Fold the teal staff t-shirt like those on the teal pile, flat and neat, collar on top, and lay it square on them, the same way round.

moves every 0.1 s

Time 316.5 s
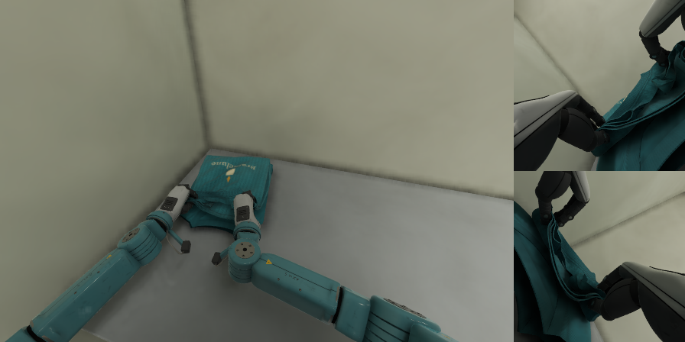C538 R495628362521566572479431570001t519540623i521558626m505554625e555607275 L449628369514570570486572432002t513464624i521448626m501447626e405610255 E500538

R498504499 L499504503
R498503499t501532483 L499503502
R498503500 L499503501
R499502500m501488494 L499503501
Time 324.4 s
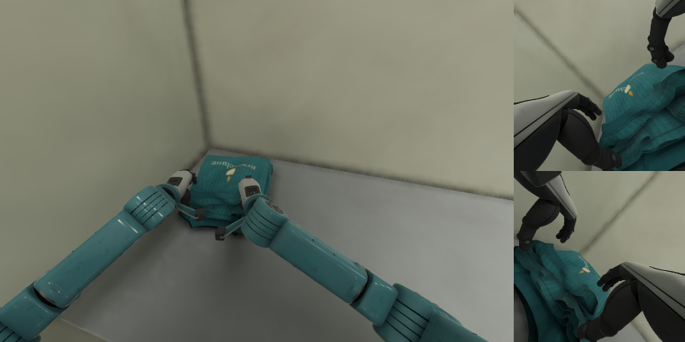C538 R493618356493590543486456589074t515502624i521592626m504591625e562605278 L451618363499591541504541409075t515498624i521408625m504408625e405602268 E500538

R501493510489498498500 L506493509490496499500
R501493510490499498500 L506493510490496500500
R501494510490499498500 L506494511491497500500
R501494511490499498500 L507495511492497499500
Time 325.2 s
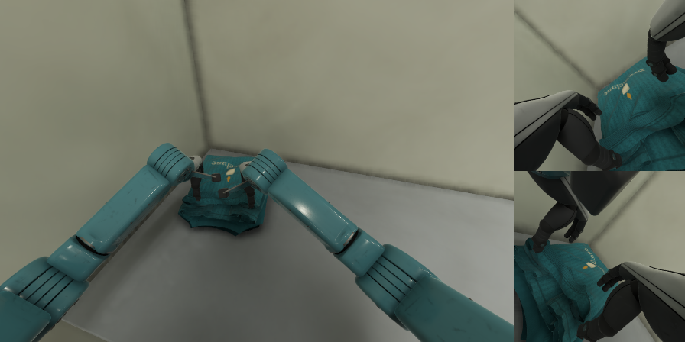C538 R494614364497599515481485597074t515502624i521592626m504591625e555593289 L456614371497599516514516402075t515498624i521408625m504408625e418594283 E500538

R501499504497500499500 L502498504
R500499502
L500500500
hold
L500501500
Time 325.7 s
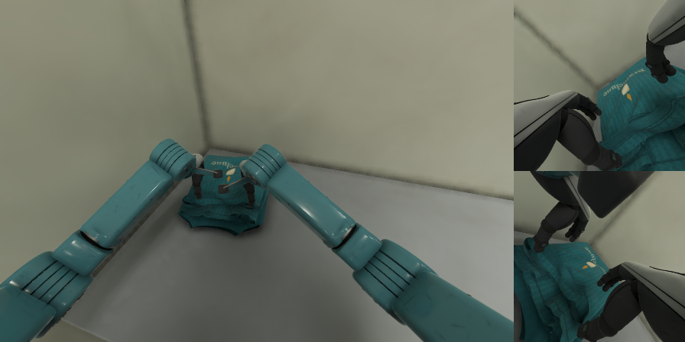C538 R494613364497599513481486597074t515502624i521592626m504591625e554591290 L456613372497599514514515402075t515498624i521408625m504408625e420593285 E500538

R501502501499500500500 L500503500499500500500
R501504502498500500500 L499504501498500499500
R500506504498500500500 L499505502497501499500
R500507504497501500500 L499506502497501500500
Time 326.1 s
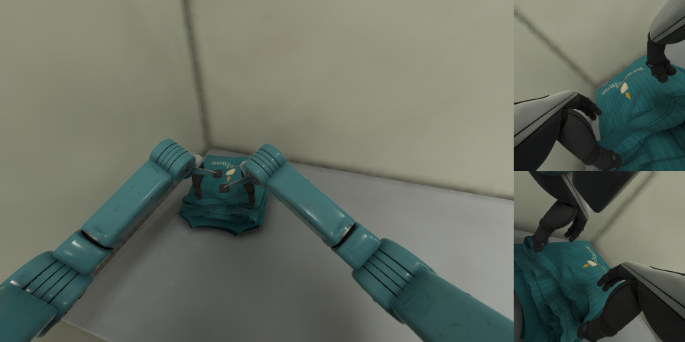C538 R494615365498599511481488597074t515502624i521592626m504591625e554591290 L456615372498599512514512402075t515498624i521408625m504408625e420593285 E500538

R500507504497501500500e498493504 L499507501497501500500
R500508505497500499500e500491506 L500508501496501499500
R500509505496500499500e499491506 L499509502496501499500
R500509506496501500500e497491505 L499509502496501499500
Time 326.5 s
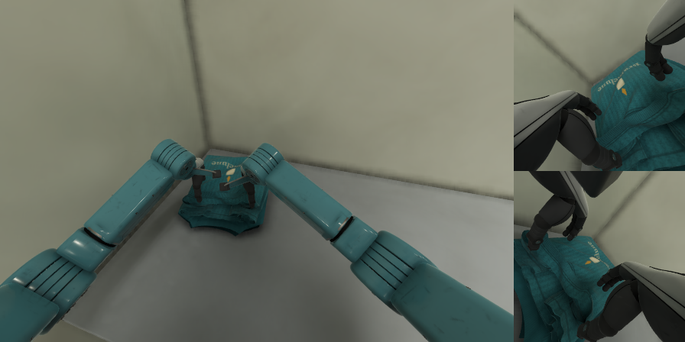C538 R494618367499600506482494598074t515502624i521592626m504591625e553588292 L456618372499600506513506401075t515498624i521408625m504408625e421592286 E500538

R500508506496501500500e496491505 L499508502496501499500
R500508505496501499500e495490505 L499508502496501500500
R500509505496500499500e495491504 L499509502496501500500
R500508506497500500500e496491504 L499508502497501499500
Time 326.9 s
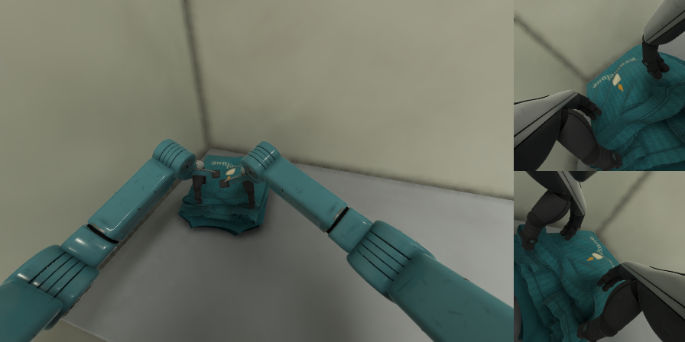C538 R494622369500600500483500598074t515502624i521592626m504591625e551583294 L456622373500600500511500401075t515498624i521408625m504408625e422591287 E500538

R500508504497501500500e496492503 L499507501497501499500
R500507504497501499500e495491503 L499507501497501500500
R500506504e495492503 L499506502497501500500
R500504504498500500500e496493503 L499505501
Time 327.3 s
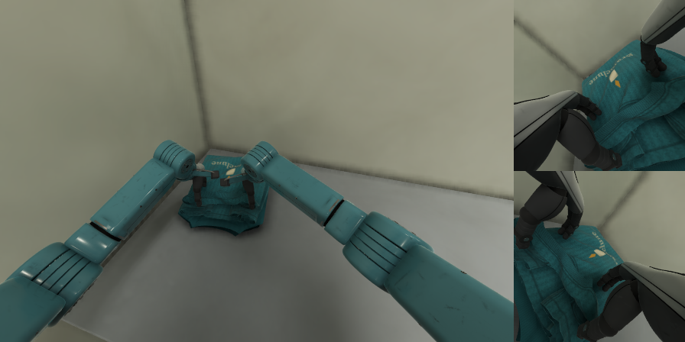C538 R494625371501600496483504599074t515502624i521592626m504591625e549580295 L455625373500600496510496401075t515498624i521408625m504408625e423590288 E500538

R501503502e498496501 L500502500499500500500
L500502500499500500500
hold
hold
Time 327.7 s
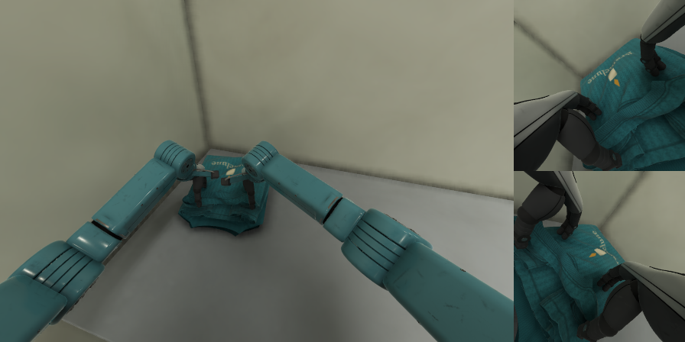C538 R494626371500600495483505598074t515502624i521592626m504591625e548579296 L455626373501600495509495401075t515498624i521408625m504408625e424590288 E500538

hold
hold
R499501497 L499501497
R498503494500500499500e504501500 L498502494
R498504492e506501501 L498503492
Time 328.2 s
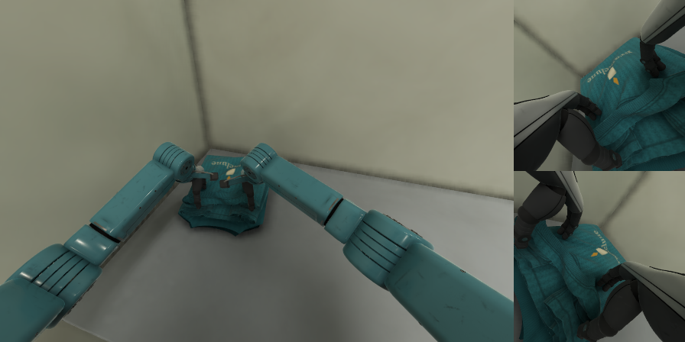C538 R494627370501600495483505598074t515502624i521592626m504591625e549579296 L455626372501600495509495401075t515498624i521408625m504408625e423591287 E500538

R498502492e506501501 L498502492
R498501492e506501501 L498501493
R498500492e506500501 L498500493
R499500493e506499501 L498500492
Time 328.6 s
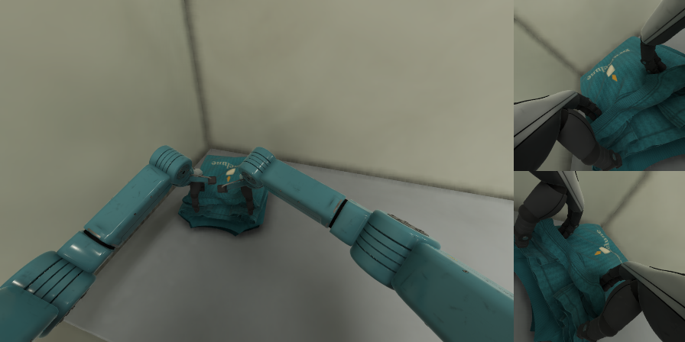C538 R493627366501600495484505599074t515502624i521592626m504591625e552580296 L454627369501600495509495401075t515498624i521408625m504408625e421593285 E500538

R498500492e505499501 L498500492
R498500492e505501501 L498500493
R499500492 L499500493
R499500492 L499500492
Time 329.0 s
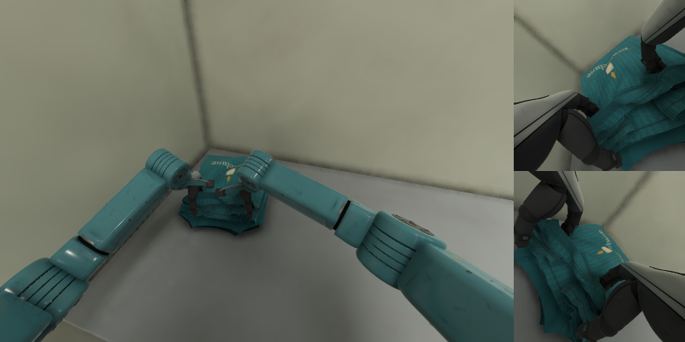C538 R493627363501600495484505599074t515502624i521592626m504591625e554580296 L453626365501600495509495401075t515498624i521408625m504408625e418594283 E500538

R498500492 L499500492
R498500492 L499500492
R499501492 L499500492
R499500491 L499500492
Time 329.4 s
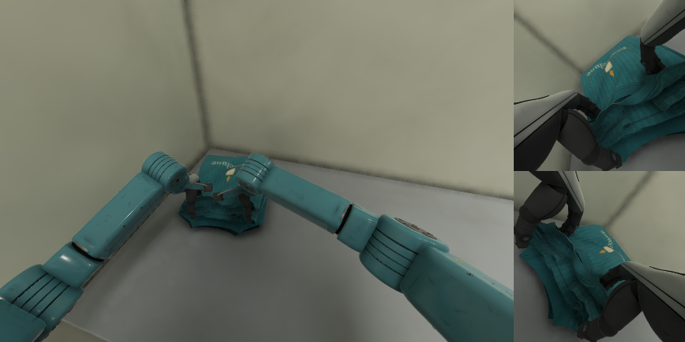C538 R492627360501600495484505599074t515502624i521592626m504591625e556582296 L453626362501600495509495401075t515498624i521408625m504408625e417596281 E500538

R499500491 L499501492
hold
hold
R500500500
hold
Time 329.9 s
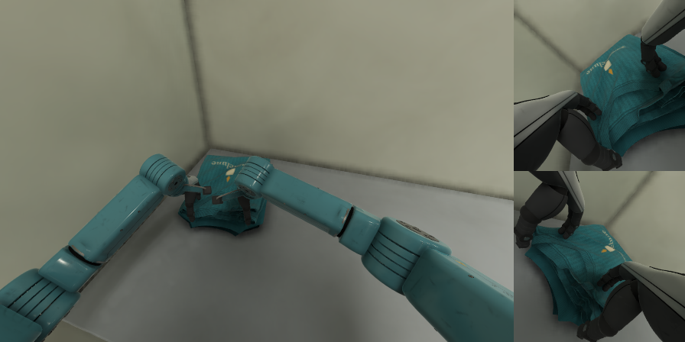C538 R492627358501600495484505598074t515502624i521592626m504591625e557583295 L453627360501600495509495401075t515498624i521408625m504408625e415597280 E500538

hold
hold
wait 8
R498500497 L499500497
R496500494500501500500 L499500494
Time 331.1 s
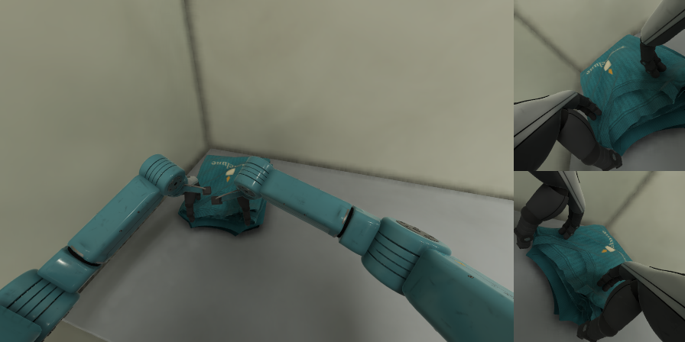C538 R491627357501600495484505599074t515502624i521592626m504591625e557583295 L453627360501600495509495401075t515498624i521408625m504408625e415597280 E500538

R495501492 L499500492
R496501491 L499500492
R496501491 L499500492
R497501492 L499500493
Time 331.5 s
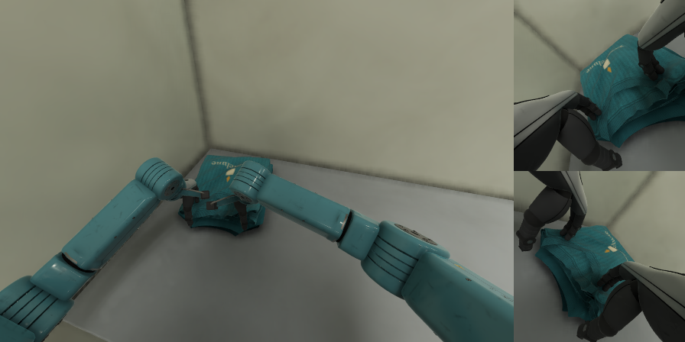C538 R490627353501600495484505599074t515502624i521592626m504591625e556584294 L452626356501600495509495401075t515498624i521408625m504408625e414598278 E500538

R497501492 L499501493
R497500492 L499501492e493500496
R497500492 L499500492
R497500491 L499500493
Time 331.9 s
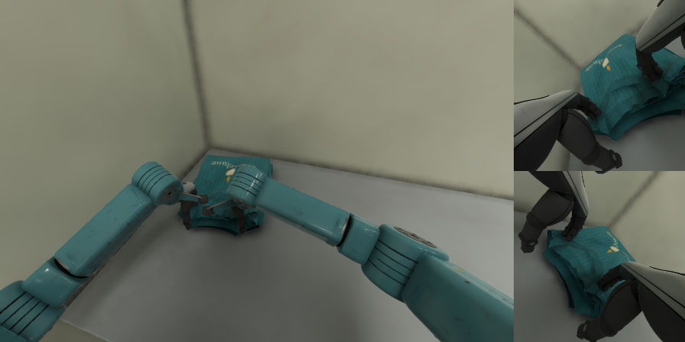C538 R488627350501600495484505599074t515502624i521592626m504591625e557585294 L452627353501600495509495401075t515498624i521408625m504408625e411598276 E500538

R498501491 L499501493
R498501492 L499500493
R498501492 L499500492
R498500491 L499500492
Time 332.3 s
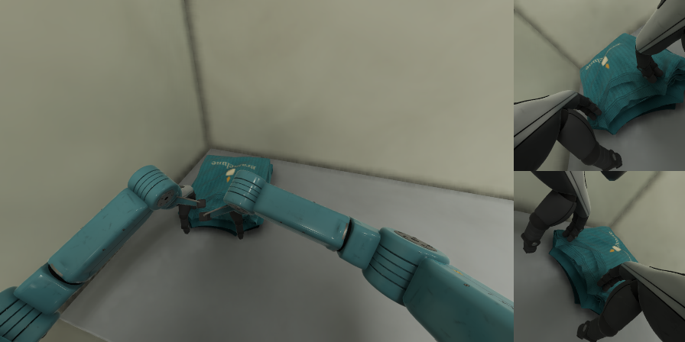C538 R487628346501600495484505599074t515502624i521592626m504591625e557587293 L451627350501600495509495401075t515498624i521408625m504408625e410599274 E500538

R498500491 L499500493
R498500491 L498500493
R498501491 L498501493
R499501491 L498501493
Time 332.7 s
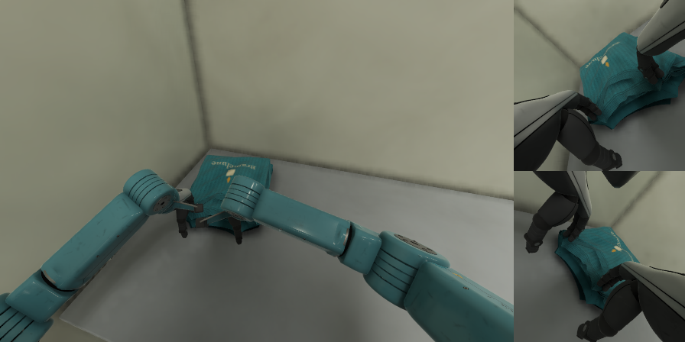C538 R487628343501600495484505599075t515502624i521592626m504592625e557588292 L451627347501600495509495401075t515498624i521408625m504408625e408600272 E500538

R499501491 L499500493
R499501492 L499500493
R499500495
hold
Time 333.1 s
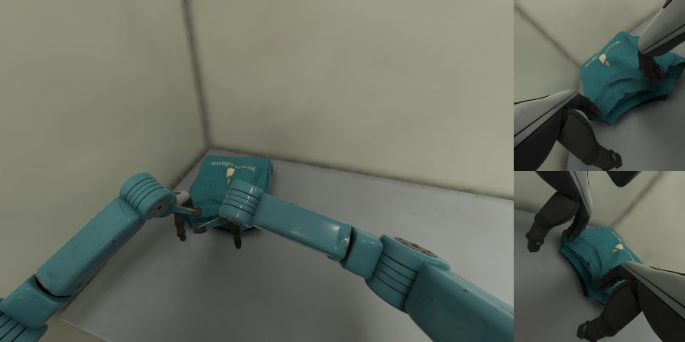C538 R486628340501600495484505599075t515502624i521592626m504592625e558589292 L450627345501600495509495401075t515498624i521408625m504408625e407601270 E500538

Rm500500501 L500500500
hold
hold
hold
Rm500500499
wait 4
R501497498500499500500e503496502 L500497500501500500500
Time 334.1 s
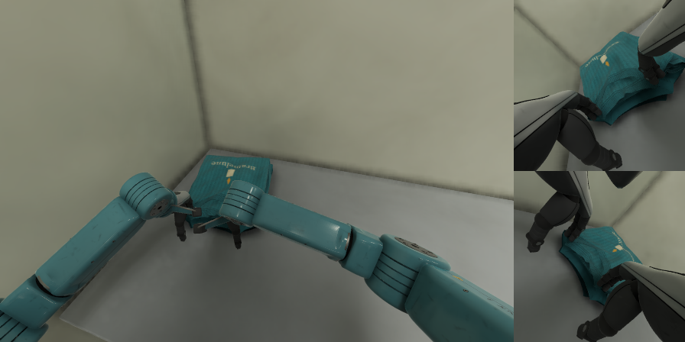C538 R486628340501600495484505599075t515502624i521592626m504592625e558589292 L450627345501600495509495401075t515498624i521408625m504408625e407601270 E500538

R502494496501498500500 L501495499502499500500
R503491495 L501493499502499500500
R503491494501498500500 L502492499502499500500
R504490495501498501500 L501490500502499500500
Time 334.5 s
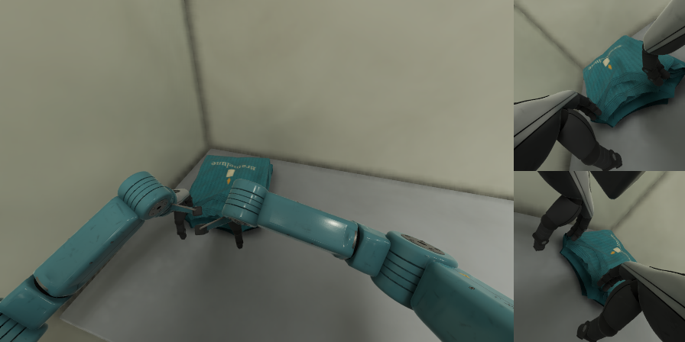C538 R488624338501600497481503598075t515502624i521592626m504592625e560588292 L451624345501600498511498401075t515498624i521408625m504408625e407601270 E500538

R505490494501498501500 L502490499502498500500
R506489494501498500500 L502490499502498500500
R508489494502497500500 L502491499502498501500
R509490495502497500500 L502490499502499501500
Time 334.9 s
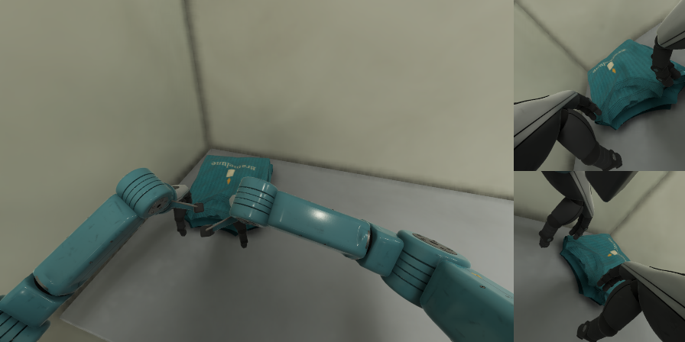C538 R490620336500600499478501598075t515502624i521592626m504592625e565588293 L452620344500600500513500401075t515498624i521408625m504408625e407600271 E500538

R510491495502496501500 L502490499502499500500
R511491496502494501500 L502490500503499500500
R513492496502493501500 L502490500503499500500
R514492496502493501500 L503490500503499501500
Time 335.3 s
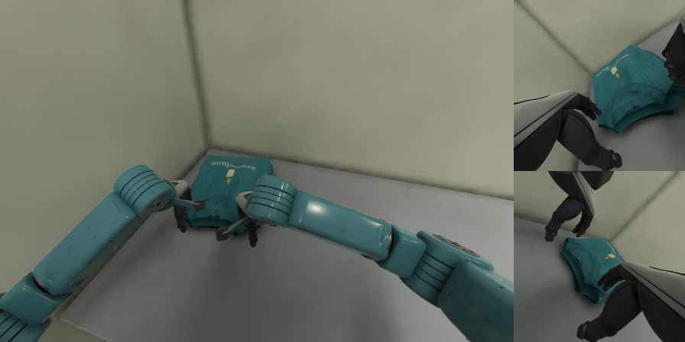C538 R495616334498600502469497595075t515502624i521592626m504592625e572587292 L452616344500600505515505401075t515498624i521408625m504408625e408600272 E500538

R516492495502493501500 L503490500502499501500
R517491495502492502500 L503490501502499500500
R518492495502492502500 L502490501503499500500
R519492496503492501500e528494494 L502491501503499501500
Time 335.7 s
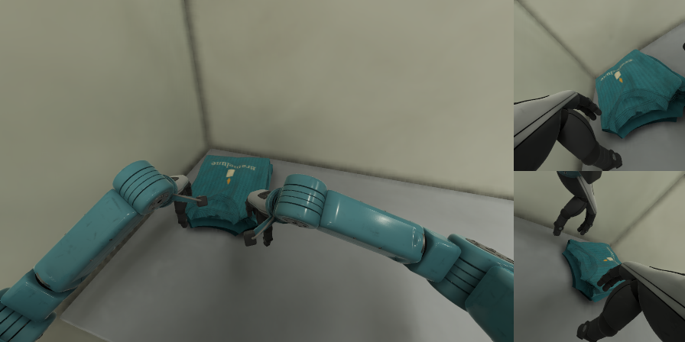C538 R501613332496600505460494592075t515502624i521592626m504592625e582587290 L453612345499600508516508402075t515498624i521408625m504408625e409599274 E500538

R520492496503492501500 L502491502502499501500
R522492496502492502500 L503491503502500500500
R523493495502493502500 L503491503503500500500
R524494495502493501500 L503491503503499501500
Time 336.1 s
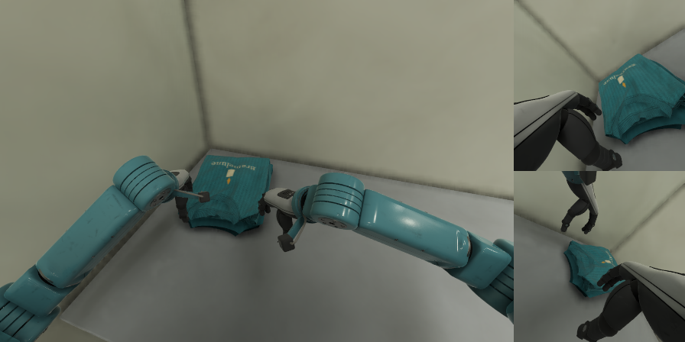C538 R510609330493599509450489586075t515502624i521592626m504592625e594584286 L454608346498599512517512402075t515498624i521408625m504408625e410598275 E500538

R524495496502493501500 L503492503503499501500
R524496497502493501500 L503493503
R524496497502493501500 L503493503502500500500
R524496497502493501500 L502494503502499500500
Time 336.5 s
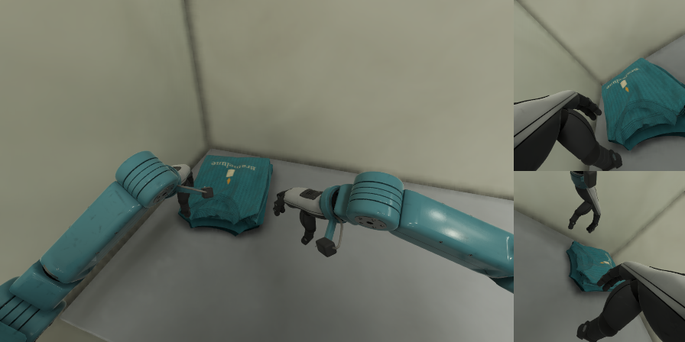C538 R520607329491599511442486580075t515502624i521592626m504592625e606582279 L456605347498599515517515403075t515498624i521408625m504408625e411597277 E500538

R524496498502493502500 L502495503502499500500
R524497498502494502500 L502495504502499501500
R524499498502495501500 L502495504502500501500
R522499499502495501500 L502495503502500500500
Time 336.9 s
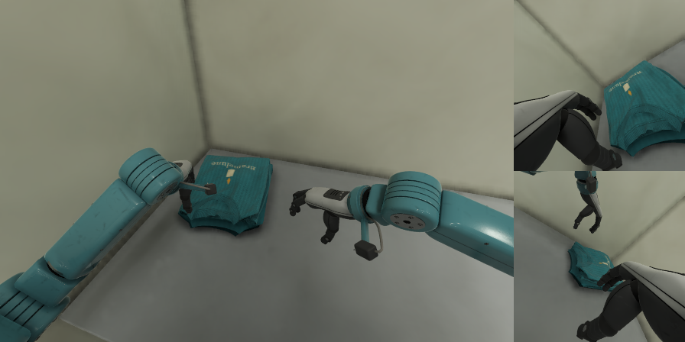C538 R530606328487598513435482574075t515502624i521592626m504592625e616578271 L456602349496598518518518403075t515498624i521408625m504408625e412597278 E500538

R520499499501495501500 L502496503502500500500
R519499499501496501500 L502497503502499500500
R516500500501496500500 L501498502
R510500500501498500500
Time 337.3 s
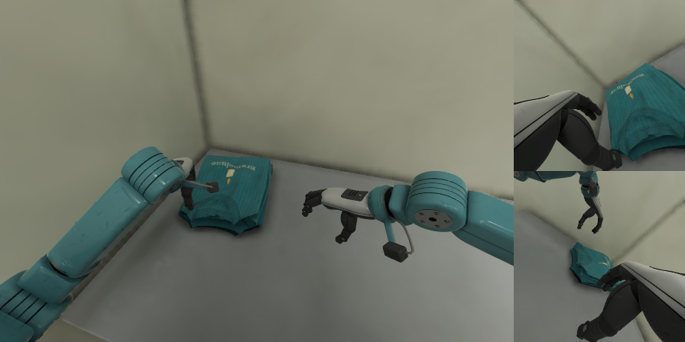C538 R538606328485598514431479569075t515502624i521592626m504592625e622574265 L457601350496598520519521404075t515498624i521408625m504408625e413596279 E500538

L500500501
hold
hold
B499500500
B491498500
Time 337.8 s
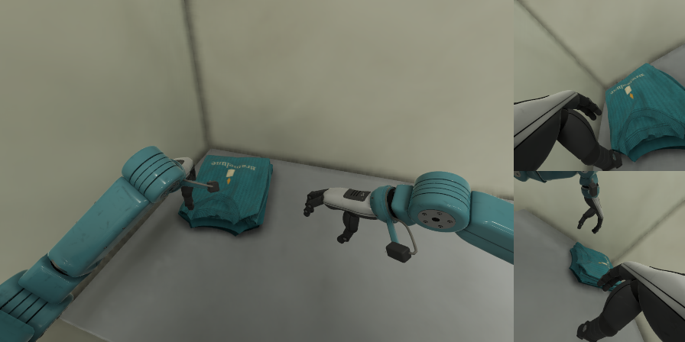C538 R539606328485598515430479569075t515502624i521592626m504592625e623573264 L457601350496598520519521404075t515498624i521408625m504408625e413596279 E500538

B477495500
B462491500
B452489500
B448488500
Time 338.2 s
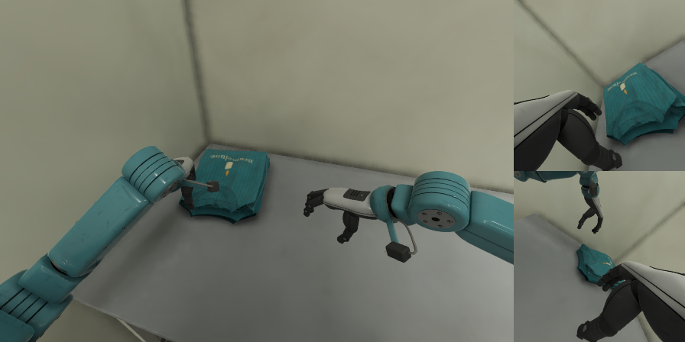C538 R539606327485598514430479569075t515502624i521592626m504592625e623573261 L457601350497598520519521404075t515498624i521408625m504408625e414596276 E500538

B451488500
B460490500
B473494500
L499501502500500500500
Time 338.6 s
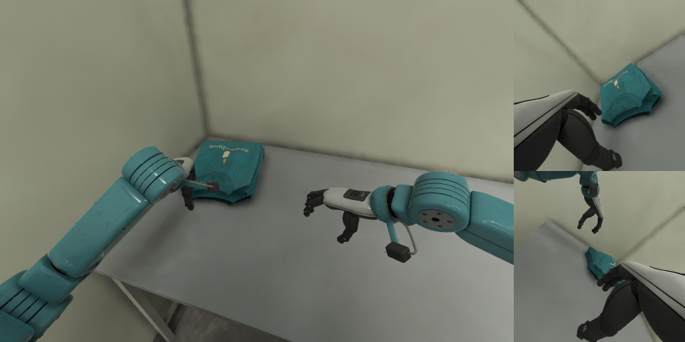C538 R539606328485598515430479569075t515502624i521592626m504592625e622573265 L457601351496598521519521404075t515498624i521408625m504408625e413596280 E500538

hold
hold
hold
hold
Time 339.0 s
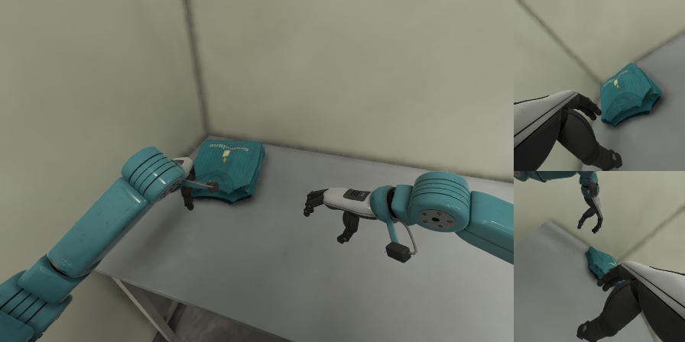C538 R539606328485598515430479569075t515502624i521592626m504592625e623573264 L457601350496598521519521404075t515498624i521408625m504408625e413596279 E500538

hold
hold
hold
hold
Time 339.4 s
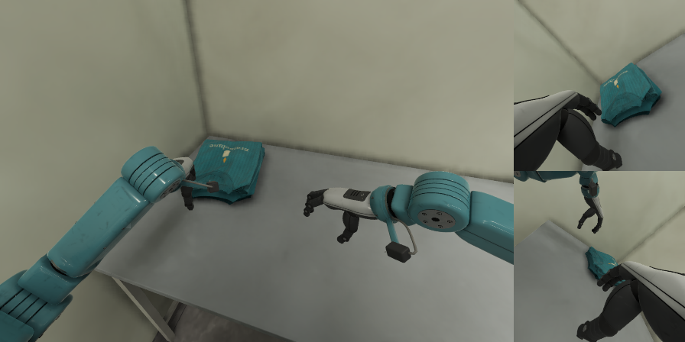C538 R539606328485598515430479569075t515502624i521592626m504592625e623573264 L457601350496598521519521404075t515498624i521408625m504408625e413596279 E500538

hold
hold
hold
hold
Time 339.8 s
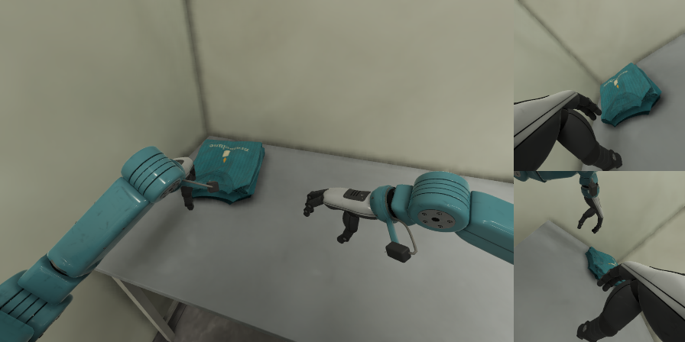C538 R539606328485598515430479569075t515502624i521592626m504592625e623573264 L457601350496598521519521404075t515498624i521408625m504408625e413596279 E500538

hold
hold
hold
hold
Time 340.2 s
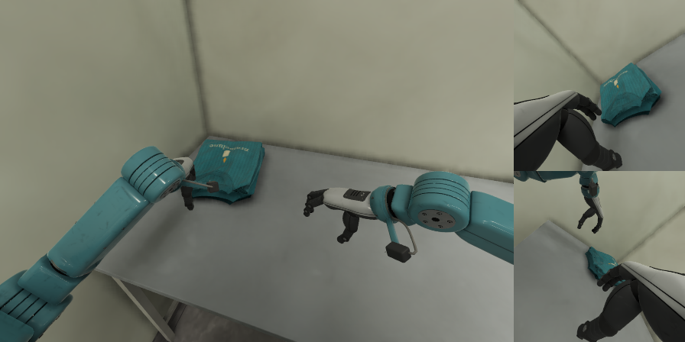C538 R539606328485598515430479569075t515502624i521592626m504592625e623573264 L457601350496598521519521404075t515498624i521408625m504408625e413596279 E500538

done
